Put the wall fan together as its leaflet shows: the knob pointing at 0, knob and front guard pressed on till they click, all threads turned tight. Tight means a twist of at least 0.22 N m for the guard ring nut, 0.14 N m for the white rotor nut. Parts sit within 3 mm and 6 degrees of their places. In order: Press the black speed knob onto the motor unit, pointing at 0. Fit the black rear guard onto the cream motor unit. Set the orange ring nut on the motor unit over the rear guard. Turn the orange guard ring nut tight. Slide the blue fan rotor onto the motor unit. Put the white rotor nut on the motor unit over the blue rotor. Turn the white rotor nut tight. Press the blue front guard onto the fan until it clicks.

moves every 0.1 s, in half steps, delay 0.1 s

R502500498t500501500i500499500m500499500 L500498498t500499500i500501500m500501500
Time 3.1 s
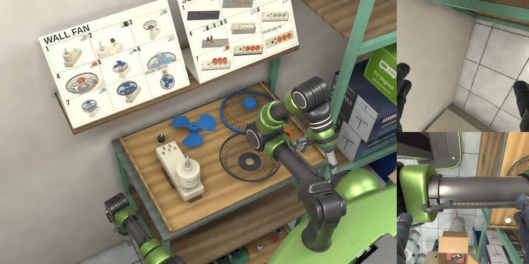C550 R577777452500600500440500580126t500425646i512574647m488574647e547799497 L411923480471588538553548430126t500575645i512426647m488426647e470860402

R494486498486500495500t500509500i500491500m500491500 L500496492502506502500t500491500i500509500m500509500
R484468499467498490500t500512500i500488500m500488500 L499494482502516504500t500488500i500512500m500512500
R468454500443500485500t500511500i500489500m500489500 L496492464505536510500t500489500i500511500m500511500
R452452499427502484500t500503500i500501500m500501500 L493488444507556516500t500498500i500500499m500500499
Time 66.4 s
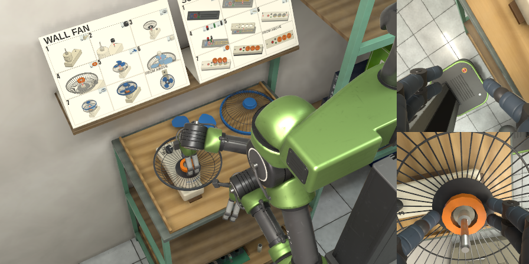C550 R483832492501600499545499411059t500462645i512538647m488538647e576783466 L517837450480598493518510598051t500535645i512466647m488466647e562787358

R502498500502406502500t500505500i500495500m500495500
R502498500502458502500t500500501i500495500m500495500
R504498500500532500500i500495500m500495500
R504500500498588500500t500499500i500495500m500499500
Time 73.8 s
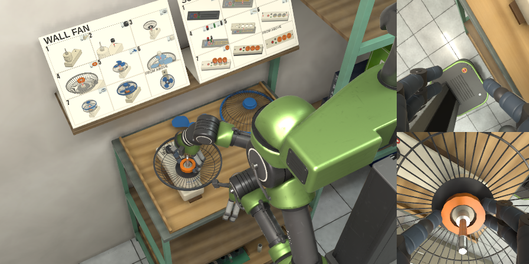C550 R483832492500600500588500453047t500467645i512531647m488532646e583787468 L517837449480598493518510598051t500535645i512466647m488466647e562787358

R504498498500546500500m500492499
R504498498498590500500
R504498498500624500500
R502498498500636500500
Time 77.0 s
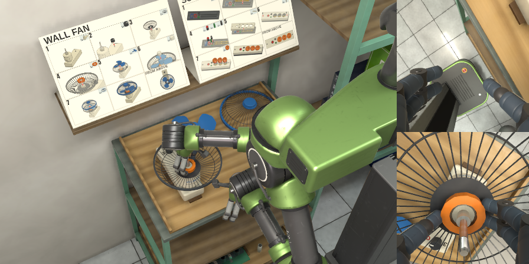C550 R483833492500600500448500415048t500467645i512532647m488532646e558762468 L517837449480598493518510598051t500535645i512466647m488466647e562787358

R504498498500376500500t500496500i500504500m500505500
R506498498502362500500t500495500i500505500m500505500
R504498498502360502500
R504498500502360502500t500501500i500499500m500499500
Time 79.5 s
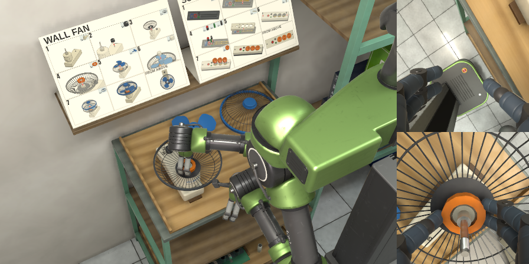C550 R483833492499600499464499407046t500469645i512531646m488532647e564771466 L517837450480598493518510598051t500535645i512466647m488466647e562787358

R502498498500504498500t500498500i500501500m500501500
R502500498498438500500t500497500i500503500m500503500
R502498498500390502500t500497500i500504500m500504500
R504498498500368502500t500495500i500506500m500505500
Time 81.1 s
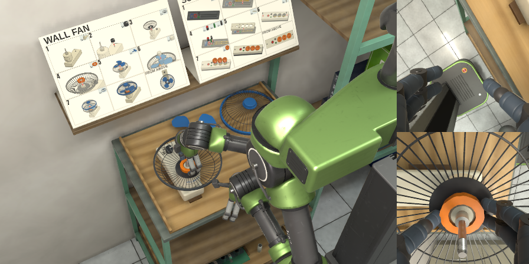C550 R483833491500600499545499411048t500466646i512531647m488531647e578784466 L517837450480598493518510598051t500535645i512466647m488466647e562787358

R502498500502640498500i500493499m500493499
R502498500502640498500t500511498i500493499
R504496500502616498500t500505500i500496500m500497500
R504496500500572498500t500499500i500500499m500501500
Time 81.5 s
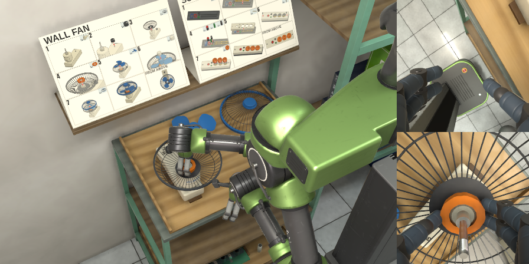C550 R483833492500600499465499406046t500468645i512531646m488530646e564770466 L517837450480598493518510598051t500535645i512466647m488466647e562787358

R504496500500506500500t500498500i500502500m500502500
R502498500500440500500t500497500i500503500m500503500
R504498498500390500500t500496500i500504500m500504500
R506498498500368500500t500495500i500505500m500506500
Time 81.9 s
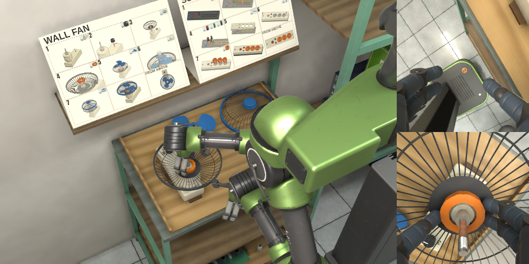C550 R482833492500600499465499406051t500464645i512533646m488533647e560766467 L517837450480598493518510598051t500535645i512466647m488466647e562787358

R506498498502360500500i500505500
R504498498502360502500t500498500
R504498500502360502500t500503500i500498500m500497500
R504498500500360502500t500507500i500494500m500494500
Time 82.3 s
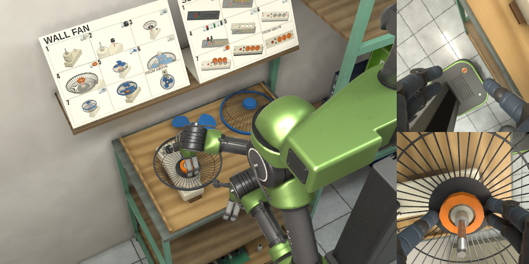C550 R483833491501600499536499407060t500461645i512538646m488538647e574781466 L517837449480598493518510598051t500535645i512466647m488466647e562787358

R502498502502386502500t500505500i500495500m500495500
R502498502502430502500t500505500i500495500m500495500
Rt500499500i500495500m500495500
Rm500499500
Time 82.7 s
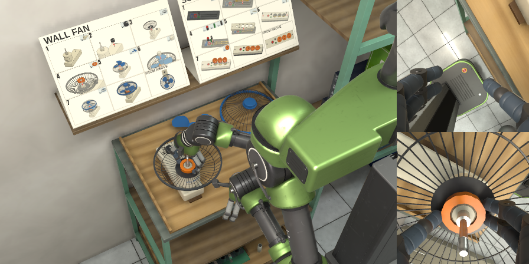C550 R482833492500600500588500453049t500466645i512533646m488532647e582787468 L517837450480598493518510598051t500535645i512466647m488466647e562787358

Rt500502500i500499500m500499500
Rt500507499i500497499m500496499
Rt500511498i500494499m500493499
Rt500511498i500493499m500492499
Ri500492499m500491498
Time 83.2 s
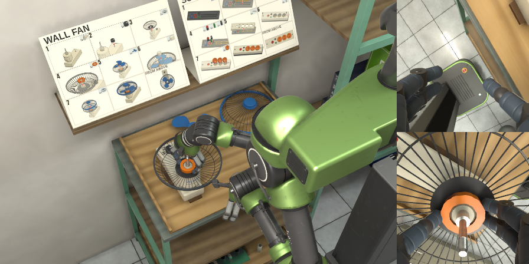C550 R483833492500600500589500454047t500467645i512531646m488531647e582787469 L517837449480598493518510598051t500535645i512466647m488466647e562787358

R504498500500508500500
R504498500500546500500
R504500500500590500500
R504500500500624500500
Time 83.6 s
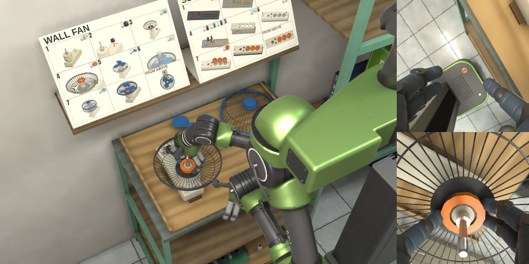C550 R483833492500600499585499448046t500468645i512531646m488531646e582787468 L517837450480598493518510598051t500535645i512466647m488466647e562787358

R504498498500638500500
R504498500500640500500
R504498500500640500500
R504498500500640500500
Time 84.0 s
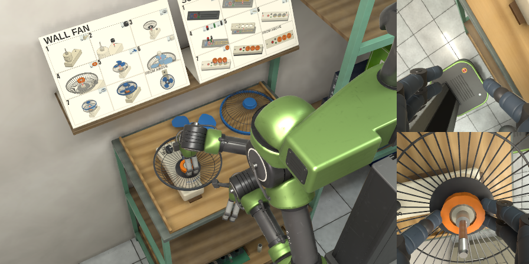C550 R483833492500600499525499403046t500467645i512530646m488530646e573780466 L517837450480598493518510598051t500535645i512466647m488466647e562787358

R504498500502632498500t500508499i500495499m500494499
R504498500502594498500t500503500i500498500m500498500
R504496500500542498500t500499500i500501500m500501500
R504498498500470500500t500498500i500502500m500502500
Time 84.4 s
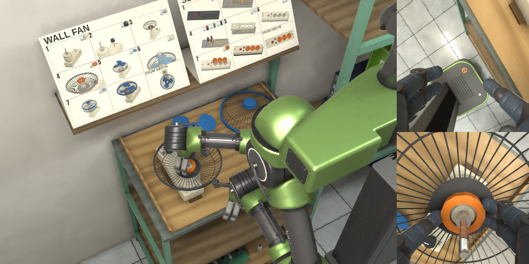C550 R483833492500600500451500413046t500467645i512531647m488531647e559764467 L517837450480598493518510598051t500535645i512466647m488466647e562787358

R504498498500412500500t500496500i500503500m500503500
R504498498500376502500t500496500i500504500m500504500
R504496498500362502500t500494500i500506500m500505500
R504498498500360502500t500497500
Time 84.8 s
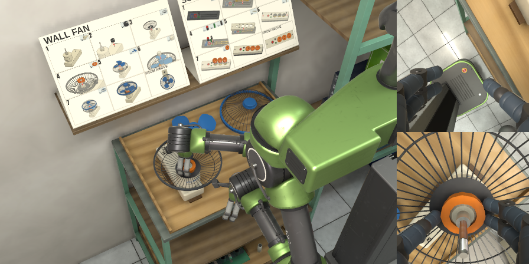C550 R483833492500600499484499401053t500464645i512534647m488534647e566772466 L517837450480598493518510598051t500535645i512466647m488466647e562787358

R504500500502360502500t500502500i500499500m500499500
R502500502502360502500i500498500m500498500
R502498502502368502500t500504500i500496500m500496500
R502496500502406502500t500505500i500495500m500495500
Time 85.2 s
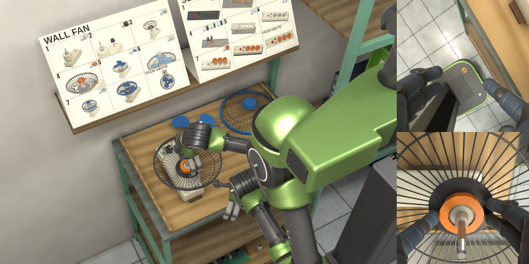C550 R483833491501600499563498422056t500463645i512536647m488536647e579785467 L517837450480598493518510598051t500535645i512466647m488466647e562787358

R502498500502460502500t500505500i500495500m500495500
R504500500500532500500t500505500i500495500m500495500
R504500500500588500500t500499500i500495500m500499500
R504500498500624500500t500502500i500499500m500498500
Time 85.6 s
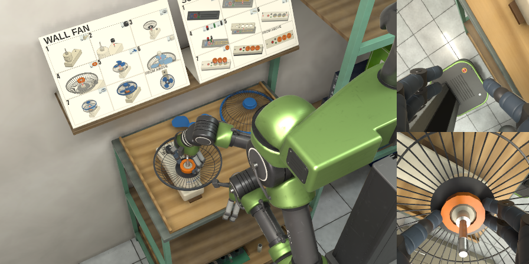C550 R483833492500600500585499448048t500466646i512532647m488532647e582787468 L517837450480598493518510598051t500535645i512466647m488466647e562787358

R502498498502638500500t500506499i500498499m500496499
R502498500502640500500t500511498i500495499m500493499
R502498500502640500500t500512497i500494498m500493498
R502498500500640500500i500493499m500493499
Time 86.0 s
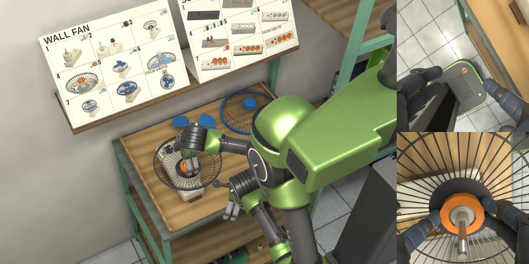C550 R483834491500600499536499407047t500466646i512530647m488531647e573780466 L517837450480598493518510598051t500535645i512466647m488466647e562787358

R502496500500634498500t500508498i500495499m500494499
R504496500500596498500t500502500i500498500m500498500
R504496500502542498500t500499500i500501500m500501500
R504496500500470500500t500497500i500502500m500502500
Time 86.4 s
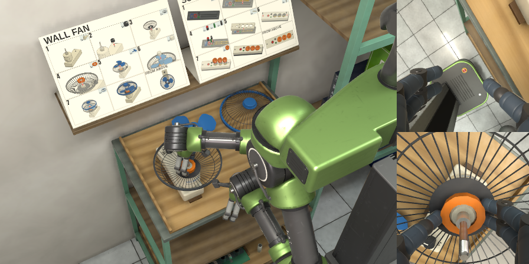C550 R483834492500600499451499413046t500467645i512531646m488531647e559763467 L517837450480598493518510598051t500535645i512466647m488466647e562787358

R504496498500412500500t500496500i500503500m500503500
R506498498500376500500t500496500i500504500m500504500
R506498498502364500500t500495500i500506500m500506500
R504498498502360500500t500497500
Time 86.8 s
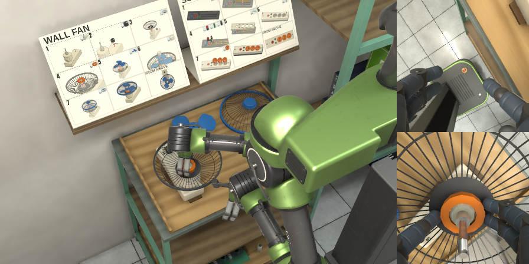C550 R482833492500600499474499403052t500464645i512533647m488533647e566773466 L517837450480598493518510598051t500535645i512466647m488466647e562787358

R502498500502360500500t500502500i500499500m500499500
R502498500502360502500i500498500m500498500
R502498502500368502500t500504500i500496500m500496500
R504498502500408502500t500505500i500495500m500495500
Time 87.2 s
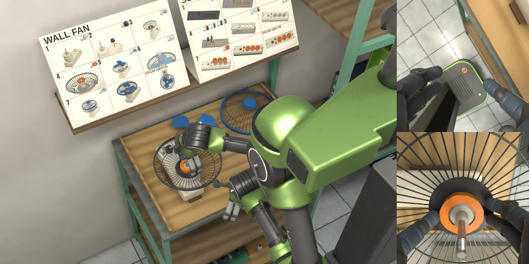C550 R483833491501600499563499422056t500463645i512536647m488536647e578784467 L517837449480598493518510598051t500535645i512466647m488466647e562787358

R504498502500452502500t500505500i500495500m500495500
Rt500505500i500495500m500495500
Rt500499500i500495500m500499500
Rt500499500i500499500
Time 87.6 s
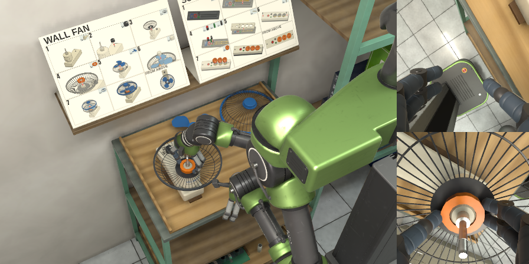C550 R483833492500600499589500454048t500466645i512531647m488532647e582787469 L517837450480598493518510598051t500535645i512466647m488466647e562787358

Rt500504499i500498499m500497499
Rt500509499i500496499m500494499
R502498500500508500500t500513497i500493498m500491498
R502498498500546500500t500515497i500490498m500489498
R502500498500590500500
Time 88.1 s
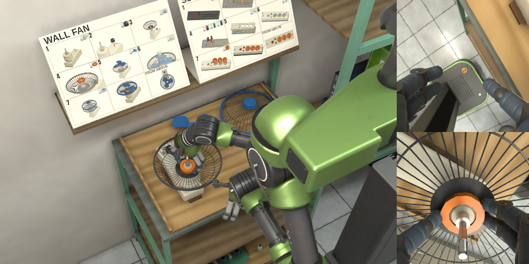C550 R483833492500600499587499451046t500467645i512530646m488531646e582787469 L517837450480598493518510598051t500535645i512466647m488466647e562787358

R502498498500624500500t500514497i500489498m500488498
R502498498502638500500
R502498498502640500500i500490498
R502498498502640498500
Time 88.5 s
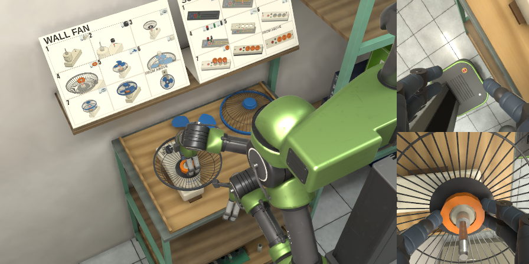C550 R483834492500600499535499406045t500467645i512529646m488530647e576783466 L517837450480598493518510598051t500535645i512466647m488466647e562787358

R502498500500638498500
R502498500500632498500t500512497i500492498m500491498
R502498500502596500500t500504499i500497499m500497499
R504498502502546500500t500499500i500501500m500501500
